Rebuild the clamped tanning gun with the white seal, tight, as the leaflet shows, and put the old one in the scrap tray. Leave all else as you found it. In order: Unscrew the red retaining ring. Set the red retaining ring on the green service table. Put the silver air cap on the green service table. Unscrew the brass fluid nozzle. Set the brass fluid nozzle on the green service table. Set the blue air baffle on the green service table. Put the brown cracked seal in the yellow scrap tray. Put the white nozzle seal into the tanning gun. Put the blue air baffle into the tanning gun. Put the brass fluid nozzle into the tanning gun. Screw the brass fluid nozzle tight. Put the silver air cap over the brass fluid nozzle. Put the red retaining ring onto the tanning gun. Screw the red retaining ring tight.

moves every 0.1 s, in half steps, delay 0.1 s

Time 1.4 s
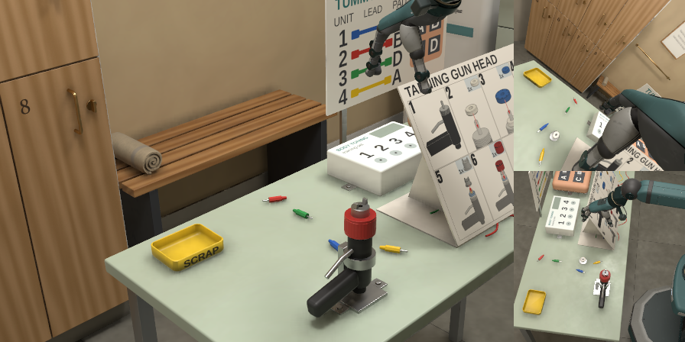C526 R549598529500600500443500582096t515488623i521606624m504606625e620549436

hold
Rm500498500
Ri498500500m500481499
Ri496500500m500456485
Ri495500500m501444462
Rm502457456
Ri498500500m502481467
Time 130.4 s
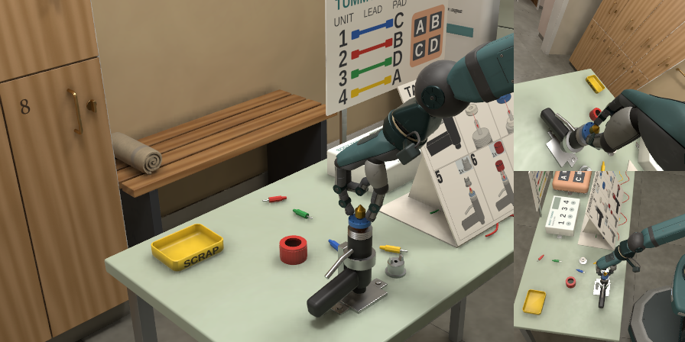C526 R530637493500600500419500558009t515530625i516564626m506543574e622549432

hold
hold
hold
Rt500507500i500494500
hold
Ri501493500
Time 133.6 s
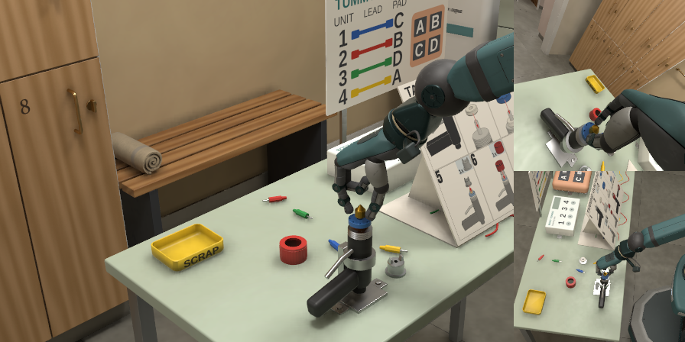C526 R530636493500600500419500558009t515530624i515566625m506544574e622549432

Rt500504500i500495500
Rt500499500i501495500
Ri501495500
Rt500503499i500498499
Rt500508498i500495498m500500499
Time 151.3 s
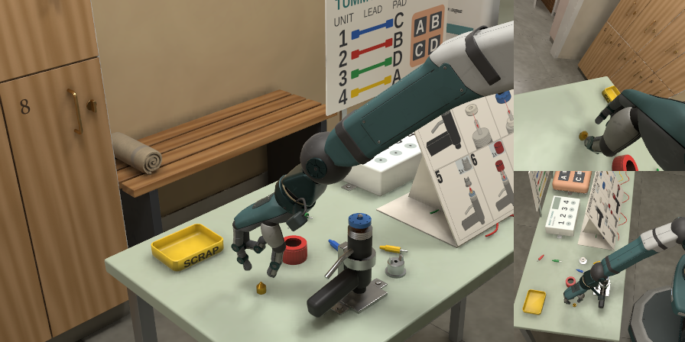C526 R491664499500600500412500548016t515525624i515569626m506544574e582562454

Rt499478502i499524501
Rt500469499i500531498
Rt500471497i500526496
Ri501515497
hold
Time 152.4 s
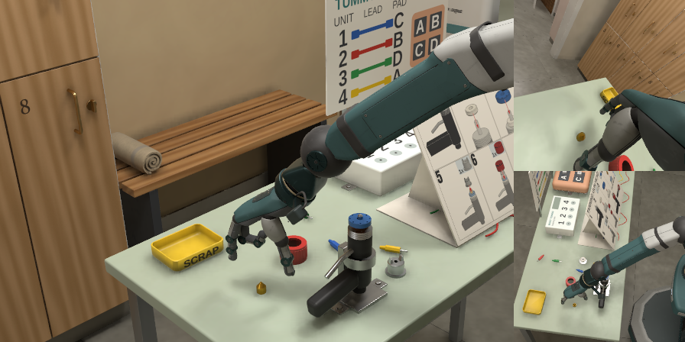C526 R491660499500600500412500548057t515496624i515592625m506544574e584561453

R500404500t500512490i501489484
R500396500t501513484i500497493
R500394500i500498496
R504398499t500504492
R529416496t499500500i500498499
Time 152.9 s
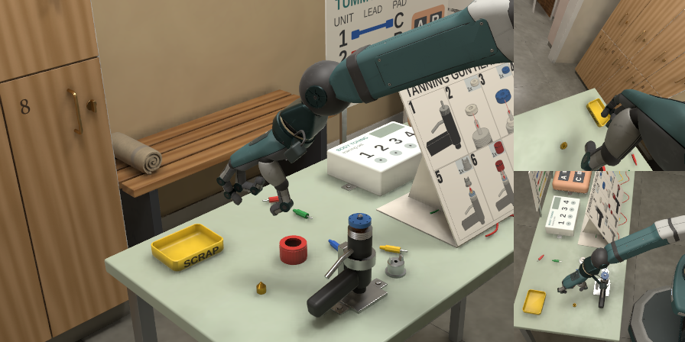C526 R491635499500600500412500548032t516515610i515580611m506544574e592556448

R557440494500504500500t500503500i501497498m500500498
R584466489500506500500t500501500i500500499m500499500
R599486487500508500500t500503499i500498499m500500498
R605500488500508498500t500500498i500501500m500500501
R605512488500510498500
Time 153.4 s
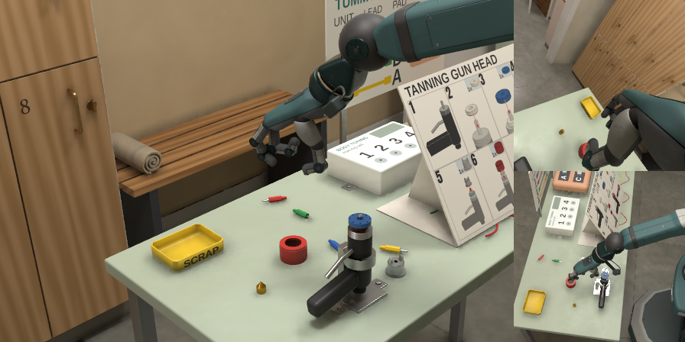C526 R504621497499600500414499551028t516517608i516576607m506544574e608550440

R596534489498510498500t500499499
R584554491498510498500
R555570497
R528576500
R512566502
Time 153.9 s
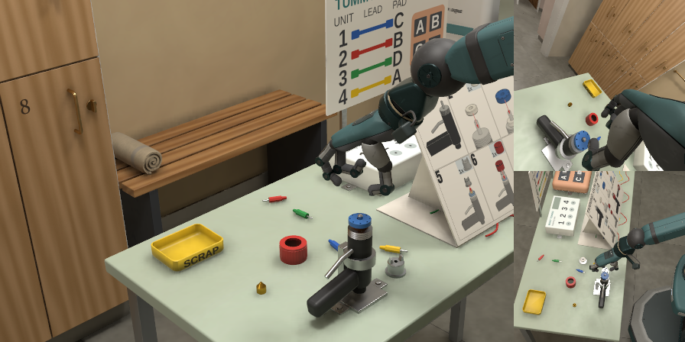C526 R528629493499600500418500558028t516517607i516577608m506544574e623549431

R504550503500500500500
R502532502
R500520500
R500508500
hold
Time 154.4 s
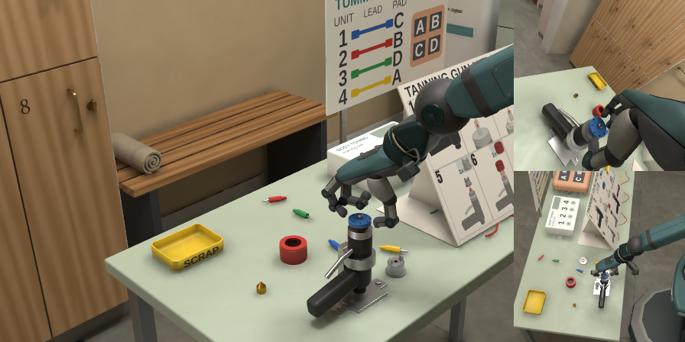C526 R530643493500600500419500558028t516517607i516577608m506544574e619549434

hold
Rt501506500i500495500
hold
Ri501495500
Ri501495500
Ri500495500
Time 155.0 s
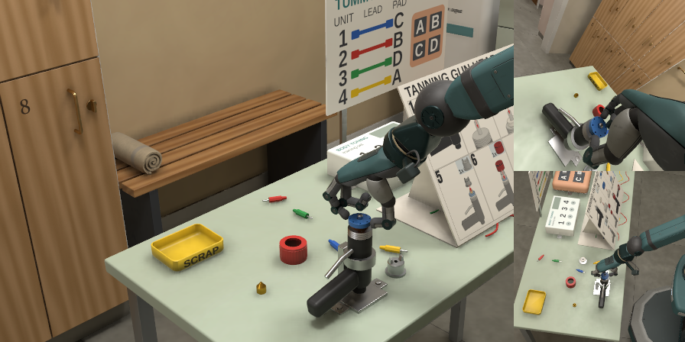C526 R530643493500600500419500558022t516521607i517573608m506544574e619549434

Rt500499500i500495500
Rt499496500i500498500
Rt500501499i500499499m500500499
Rt500504498i500497498m500500497
hold
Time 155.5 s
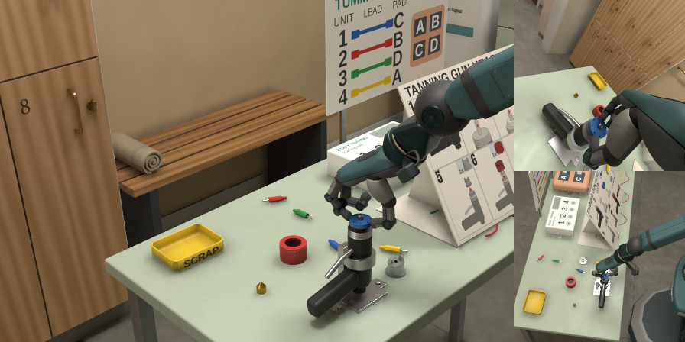C526 R530643493500600500419500558020t516521607i517568608m506544574e619549434

Rt501504499i501496499m500500497
Rm500500497
Rm500500497
Rm500500497
Rt499502499m500500497
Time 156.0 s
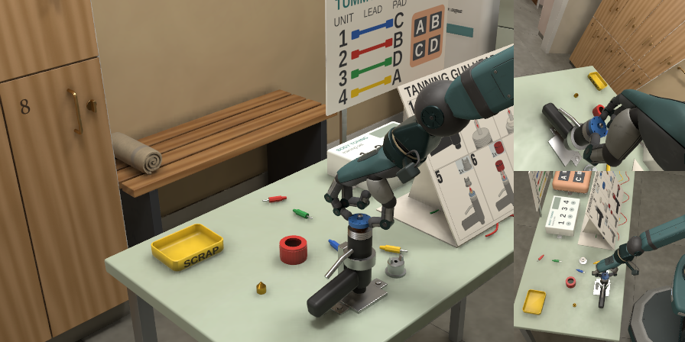C526 R530643493500600500419500558016t517524606i518568608m506544569e619549434

hold
Rm500500497
R500490500
R500474500
R500452502m500501498
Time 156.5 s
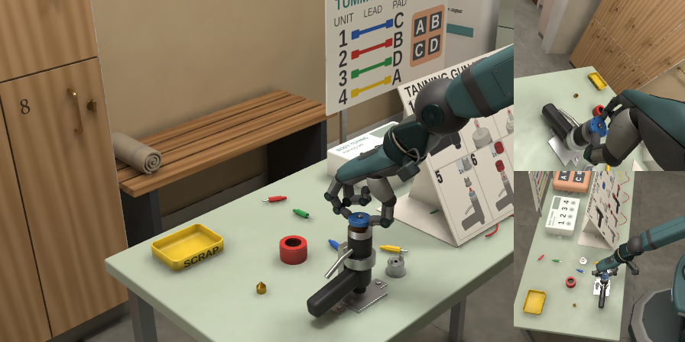C526 R530642493500600500419500558016t517525606i518568608m506544565e620549434

R496432503
R476434513
R439456532500498500500
R413480547
R402494552500498500500
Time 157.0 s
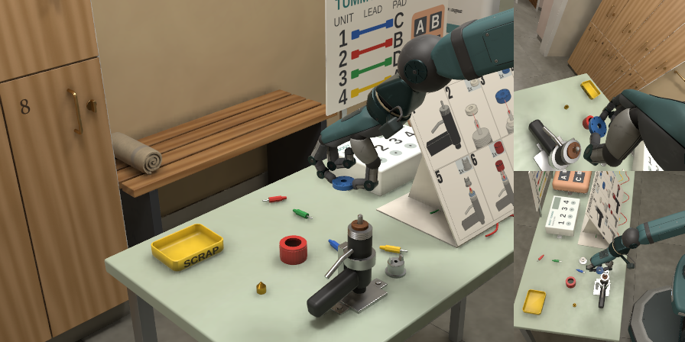C526 R522628498500600500418500558017t517525606i518568608m506545563e619549434

R404502552500498500500
R407516550500498500500
R411538547502498502500
R424560540502498502500
R441580531
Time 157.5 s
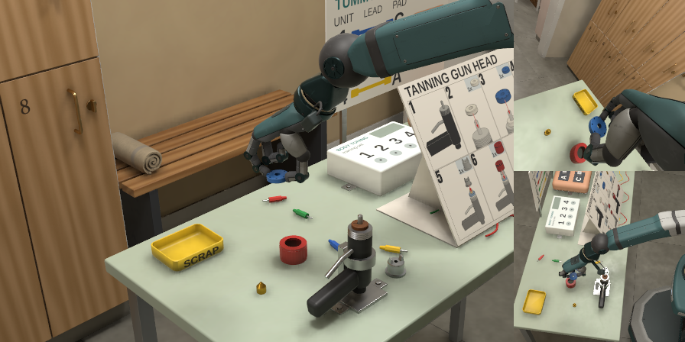C526 R500631510501600499417501556017t517525606i518568608m506545563e596555449

R457596522
R472604514
R483608510
R491608505
R496600501
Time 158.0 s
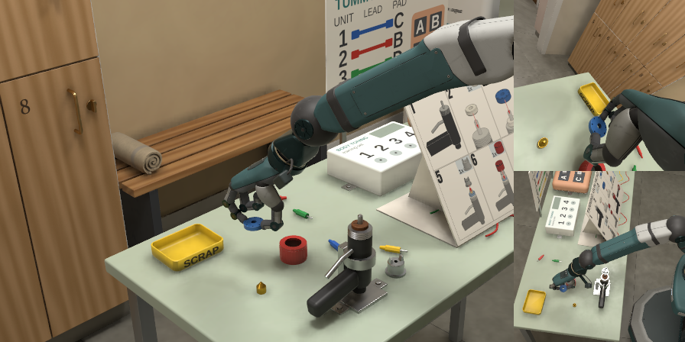C526 R489659516501600499417501556017t517525606i518568608m506545563e581565459

R500582500
R502564500
R500544500
R500528500
R500514500
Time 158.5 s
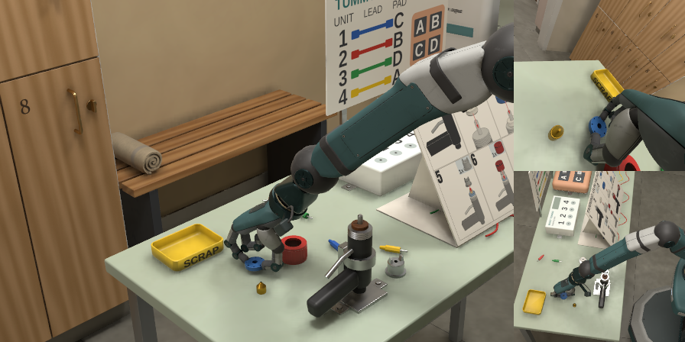C526 R489677516500600500417500556017t517525606i518568608m506545563e574572464

hold
hold
Rt499501500
Rt500501500i500499500
Rt500499500i500501500
Rt500496500i500503500
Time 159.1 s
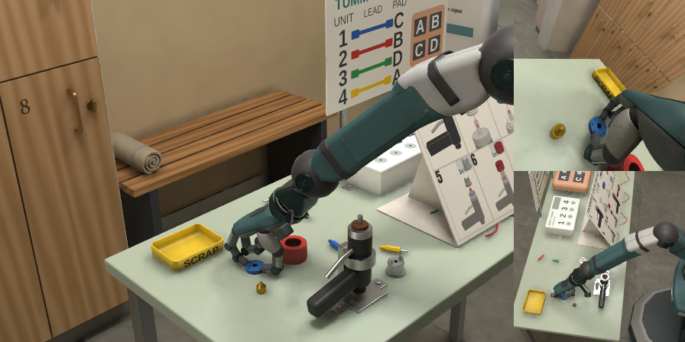C526 R489678516500600500417500556017t517525606i518568608m506545563e574572464

Rt499494501i499505500
Rt497491501i499509500m500499505
Rt499495500i498510500m500498507
Ri499508499m500498508
Rt501499499i499505499m500500506
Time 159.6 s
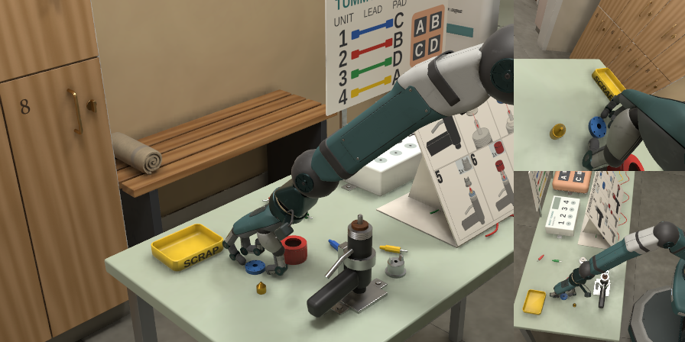C526 R489677516500600500417500556029t515517607i516577608m506544567e574572464

Rm500501504
Ri500498501
Ri500496501
Rm500500501
R500496500t501500500i500497500
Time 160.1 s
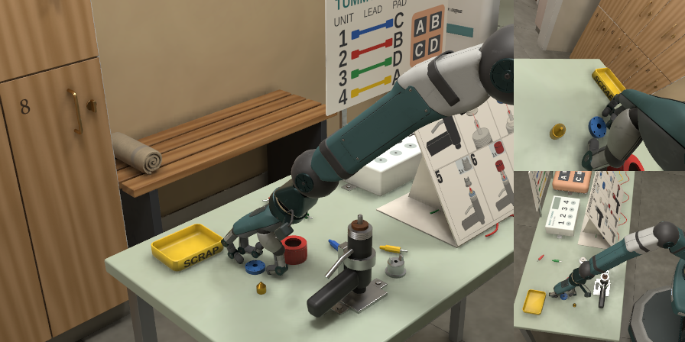C526 R489678516500600500417500556030t516516607i516580607m506544574e574572464

R502478500t500501500
R500456500t500501500
R500430500t499500500
R500412500
R504400499
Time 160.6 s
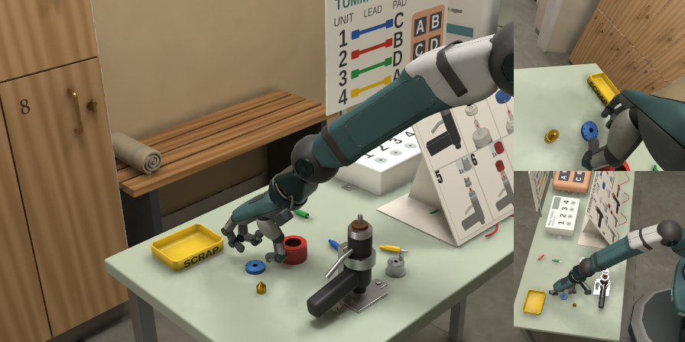C526 R489669516500600500417500556028t516517607i516577608m506544574e577569462

R509392495
R517392490
R526394485
R541404479
R556416471
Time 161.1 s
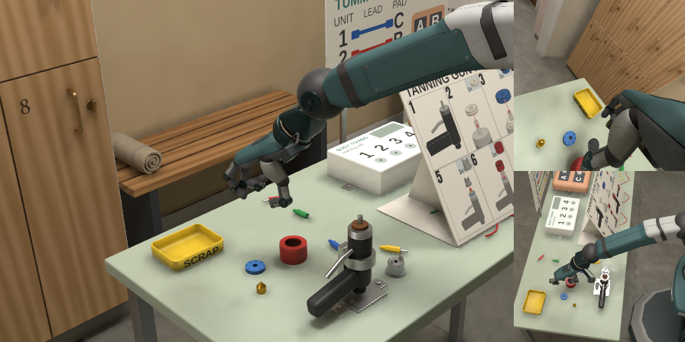C526 R492642514500600500417500556029t515516607i516577608m506544574e588560455

R574436461
R587460455500502500500
R593482450
R598498448498504498500
R598508448
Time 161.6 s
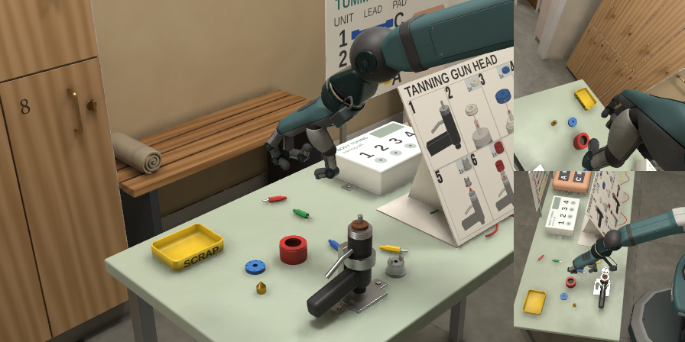C526 R512627503499600501418499557029t515516607i516577608m506544574e608551442

R591520454
R563546468498502498500
R530568486
R508570497
R502556498500500500500
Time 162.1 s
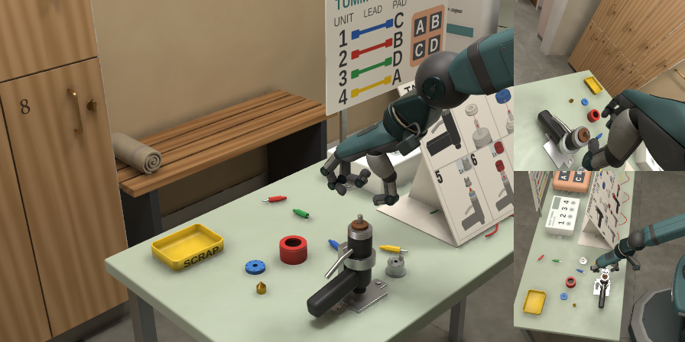C526 R530636493500600500419500558029t515516607i516577608m506544574e622549432

R502536498
R500522500
hold
hold
hold
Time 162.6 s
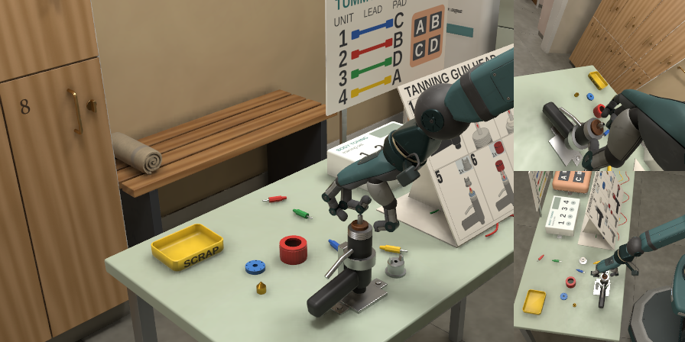C526 R531645493500600500419500558029t515516607i516577608m506544574e619549434

Rt501505500i501495500
hold
Ri501495500
Rt501503500i501495500
Ri500495500
Ri500495500
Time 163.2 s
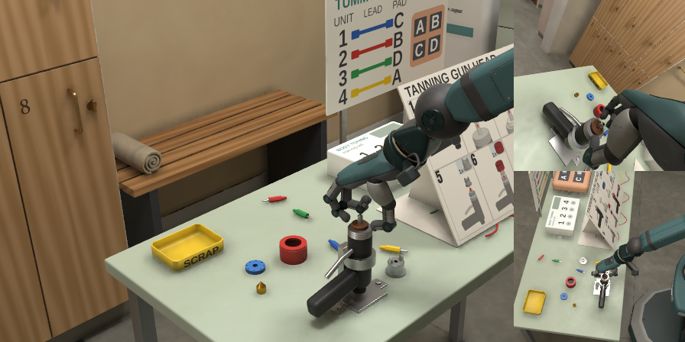C526 R531644493500600500419500558021t516521607i517571608m506544574e619549434

Rt500503499i500495500
Rt500504499i500495500
Rt500504500i500495500
Rt501504500i501495500
Rt501503500i500499500
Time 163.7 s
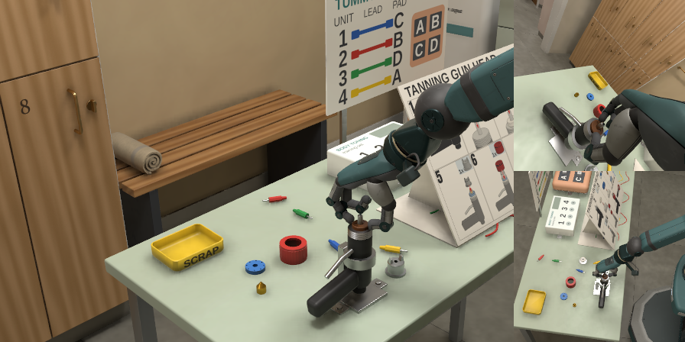C526 R531644493500600500419500558013t517526606i518564608m506544574e619549434

Ri500501500
Rt500500499i501497498m500500499
Rt500502499i501495498m500500497
hold
Ri501494498m500500497
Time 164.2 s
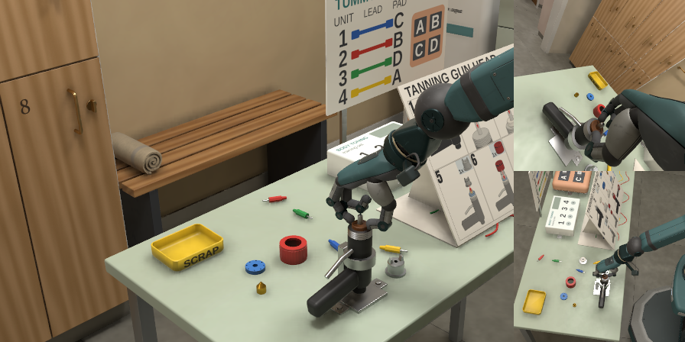C526 R530644493500600500419500558011t518528606i518563608m506544574e619549434

Rm500500497
Rm500500497
Rt499502499m500500497
R500492500
R500476500m500500497
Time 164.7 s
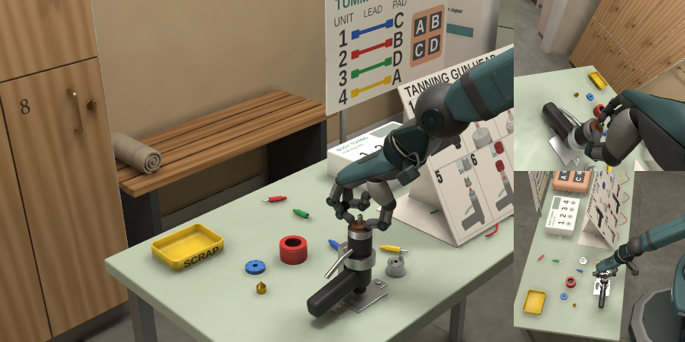C526 R531644493500600500419500558010t518528606i518563608m506544568e619549434

R500454500
R500430500
R478432513m500501498
R439452532500498500500
R407478548500496500500
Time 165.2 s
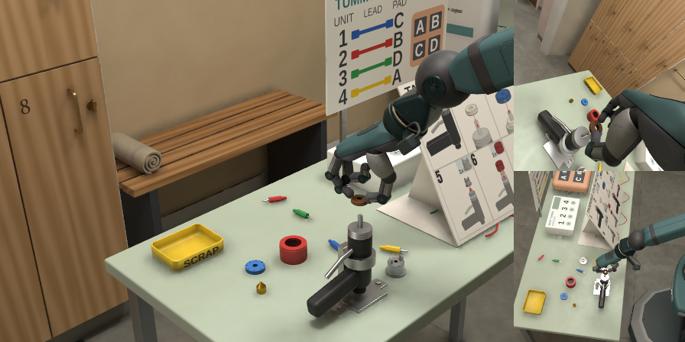C526 R530633493500600500419499558010t518528607i518563608m506544565e622549432

R398490551500496500500
R398494551
R398498551500498502500
R398500553502496502500
R398502551
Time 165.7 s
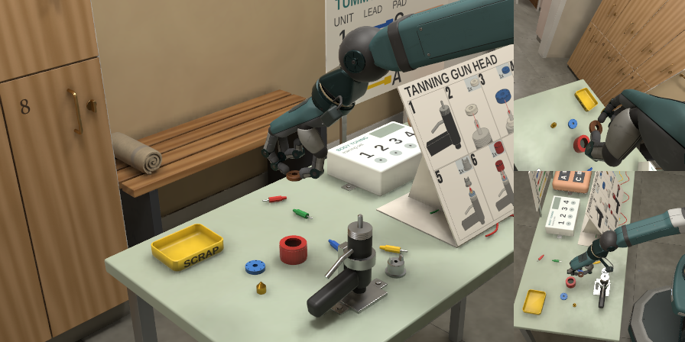C526 R506628506501600499417501556010t518528607i518563608m506545564e600553447

R398508551
R398516551500498502500
R403528550
R405542548502498502500
R413560545
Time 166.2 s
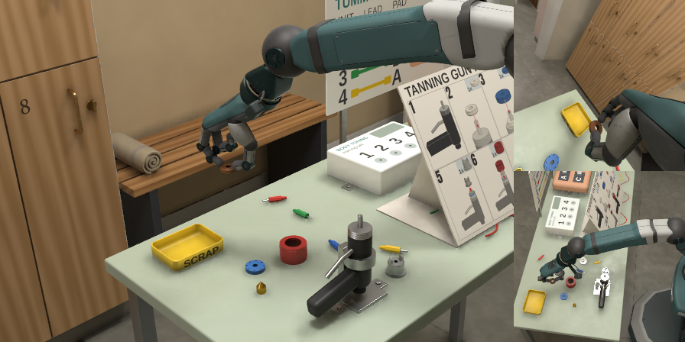C526 R480630519501600499416501554010t518528607i518563608m506545564e577568461

R426576539
R443590531
R459602523
R472604514
R485598506
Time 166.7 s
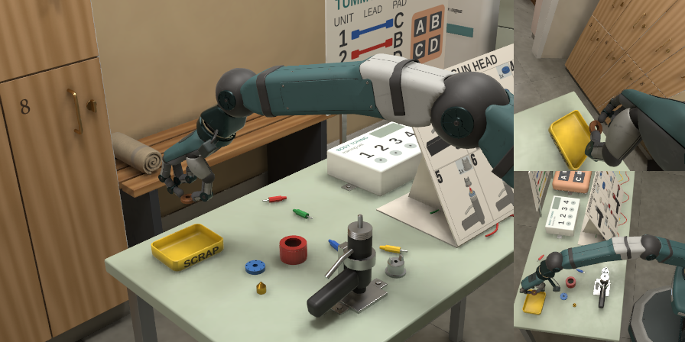C526 R460652530501600499416501554010t518528607i518563608m506545564e561591471

R496580501
R500560500
R500536502
hold
hold
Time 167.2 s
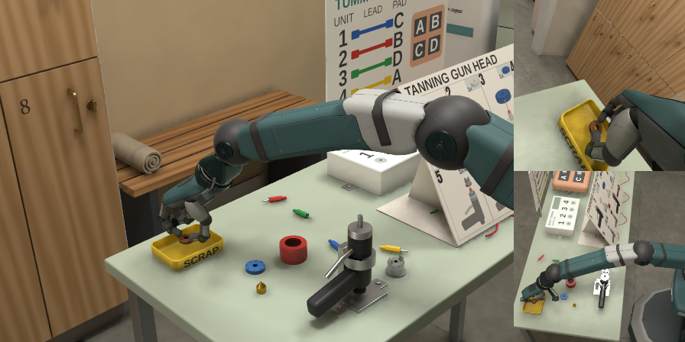C526 R458670531500600500416500554010t518528607i518563608m506545564e557598473

hold
R500500500
Ri500496498
Rt500501499i500499499
Rt500499500i500501500
Rt500496500i500503500
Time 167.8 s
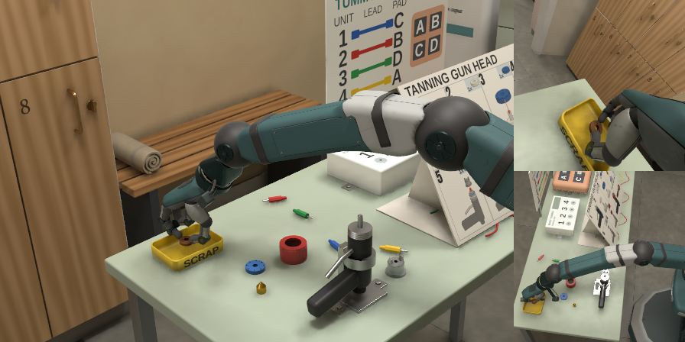C526 R458671531500600500416500554010t518529607i518563608m506545564e557598473

Rt500494502i500505500
Rt499492500i499510500m500499504
Ri499508499m500499507
Rm500499507
Rm500500506
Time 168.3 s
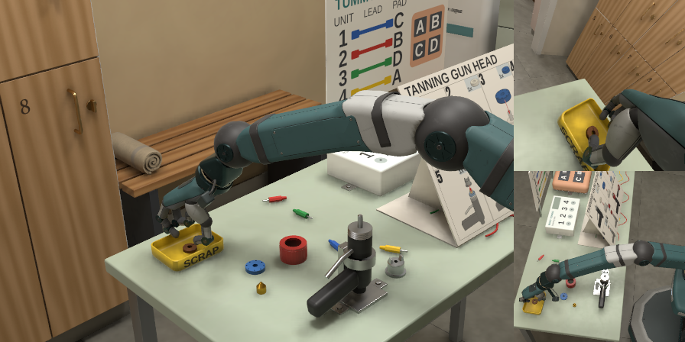C526 R458671531500600500416500554022t517521607i517572608m506544568e557598473

hold
hold
Rm500500501
Rm500500501
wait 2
R500478500
R504456499
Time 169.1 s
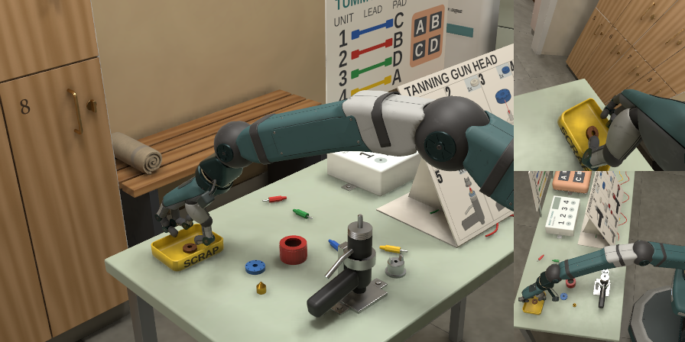C526 R458671531500600500416500554024t517520607i517574607m506544574e557598473

R526446501
R554450505500504500500
R582466509500508500500
R601482511500510500500
R611492513498512498500
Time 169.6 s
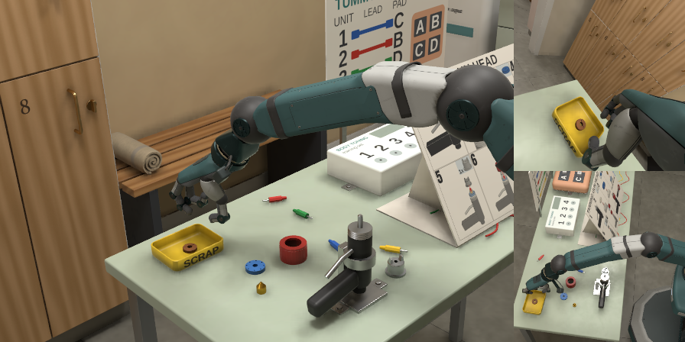C526 R468660532499600500417499556024t517520607i517574607m506544574e565585471

R613496513498512498500
R613498513498514498500
R613500513500514498500
R613500515500514498500
R615502515500516498500
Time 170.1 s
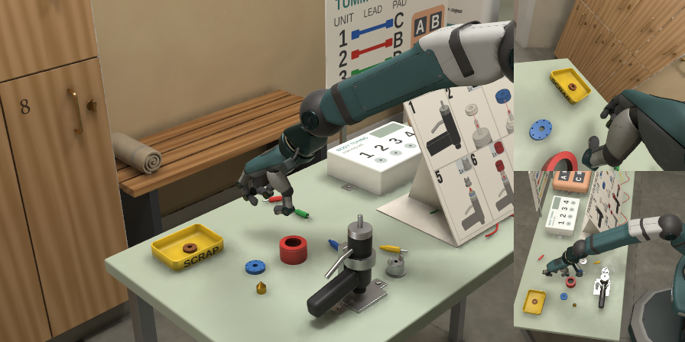C526 R497659534499600500424499565024t517520607i517574607m506544574e582568466

R613504515498516498500
R613506515498516498500
R605508514500516498500
R593512512500516500500
R569516511500512500500
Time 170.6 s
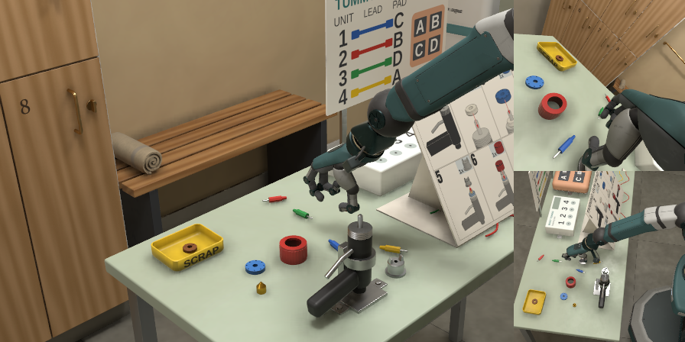C526 R526660537500600500434499576024t517520607i517574607m506544574e596559462

R547520508498508498500
R526514505
hold
hold
hold
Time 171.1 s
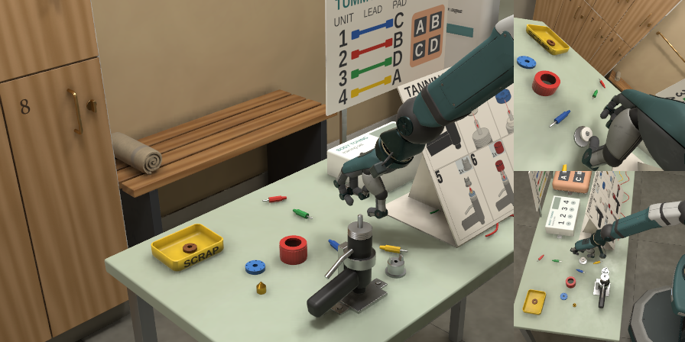C526 R537663538500600500439500580024t517520607i517574607m506544574e600558462

hold
hold
R501520504
R501540506
R499548506
R500542502
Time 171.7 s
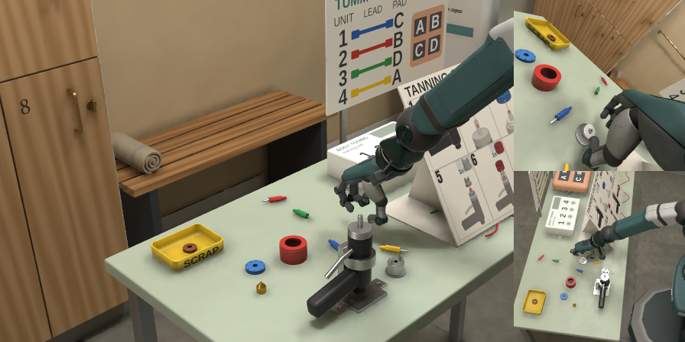C526 R537668539500600500440501580024t517520607i517574607m506544574e598559464

R502530500
R502518500
R500508500
hold
hold
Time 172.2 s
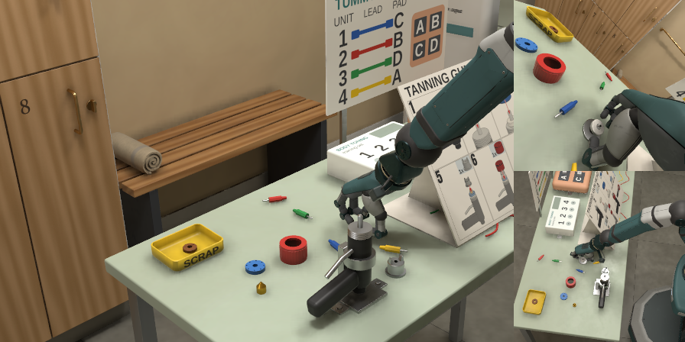C526 R537674539500600500440501580024t517520607i517574607m506544574e596561467

hold
Rt500506499i500495500
hold
Ri500495500
Ri500495500
Ri501495500
Rt500497500i501495500
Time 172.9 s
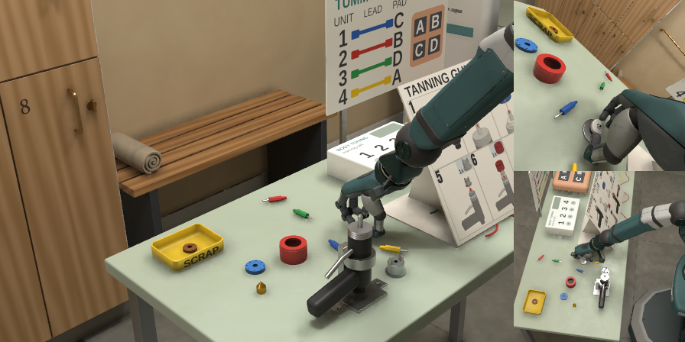C526 R537674539500600500440500580015t517525606i517568607m506544574e596561467

Rt500496500i501495500
Ri500495500
Ri500495500
Ri499500500
Rt500502500i500499499m500500499
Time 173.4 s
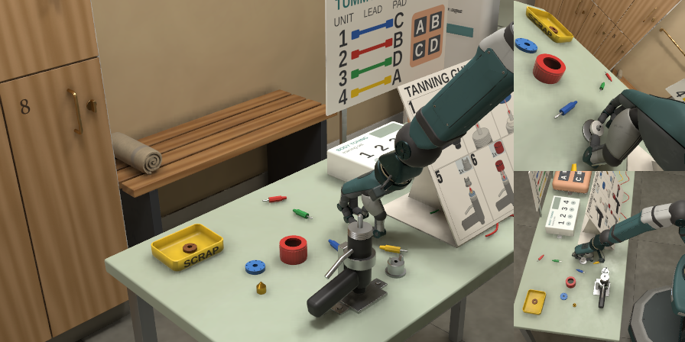C526 R537674539500600500440500580015t517522606i518561608m506544574e596561467

Rt500504500i500497498m500500497
hold
Ri501497499m500500497
Rt501503499i501496499m500500497
Rm500500497
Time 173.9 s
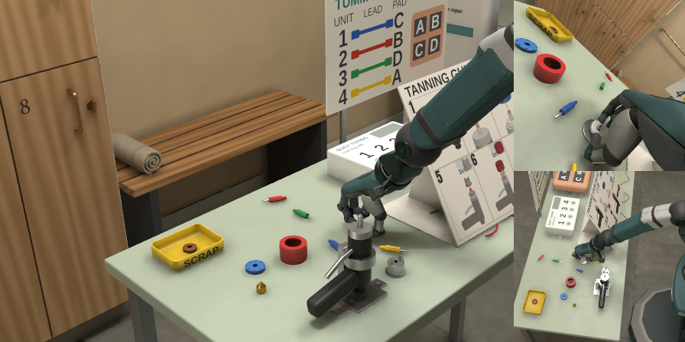C526 R537674539500600500440500580012t517525606i518561607m506544571e596561467

Rm500500497
Rt500502499m500500497
Rm500500497
R500490500m500500497
R500472500m500501498
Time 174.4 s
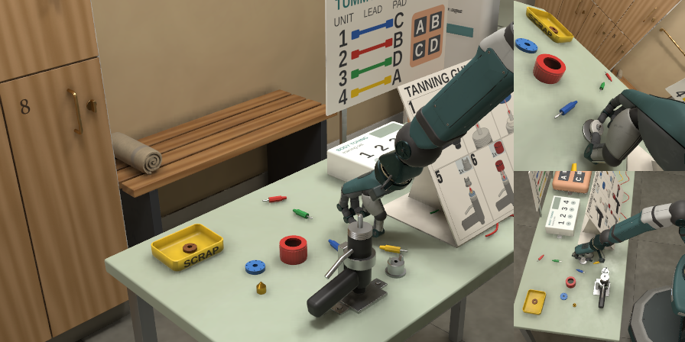C526 R537674539500600500440501580012t517526607i518561608m506544566e596561467

R500448500m500501498
R500426498
R501406494
R498394486500498500500
R496394469500496500500
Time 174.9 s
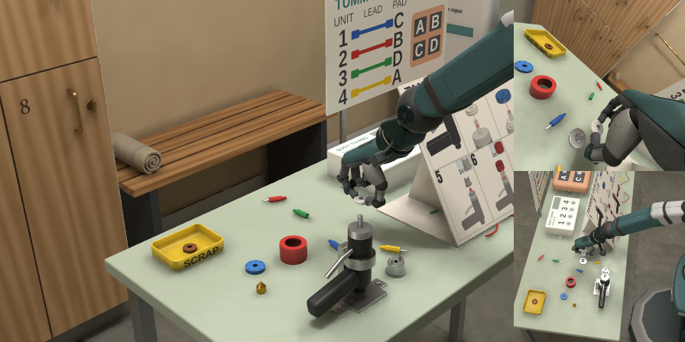C526 R537659539500600500439500580012t517526607i518561608m506545564e601557460

R492400451500492500500
R489416430500488500500
R486442409500484500500
R484468395498482500500
R481488386498480500500
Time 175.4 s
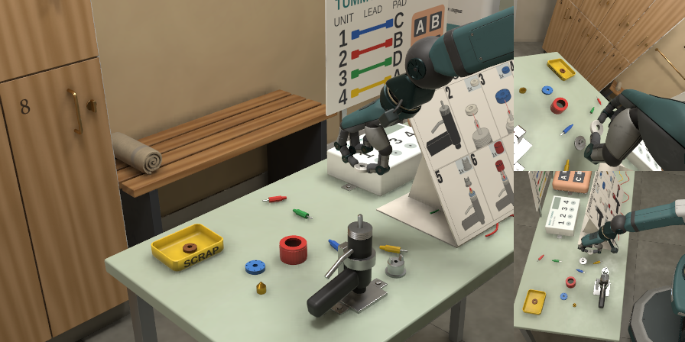C526 R534635521500600501432499573012t517526607i518561608m506545564e612550444

R481502388498478500500
R483510397498478500500
R485514415498482500500
R488518440498488500500
R491518464498492500500
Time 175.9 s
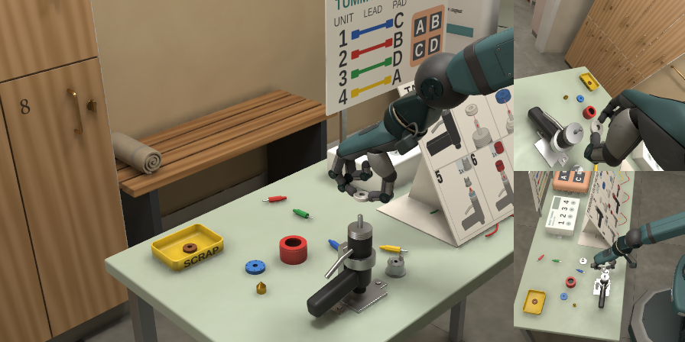C526 R531635498500600501421499561012t517526607i518561608m506545564e621549433

R494510483
hold
hold
R498500498
hold
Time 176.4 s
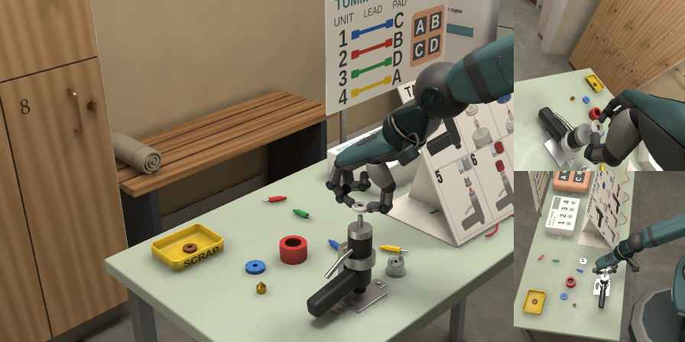C526 R530637494500600500419500558012t517526607i518561608m506545564e621549433

R500502500
R500508500
R500516500
R500520500
R502520500
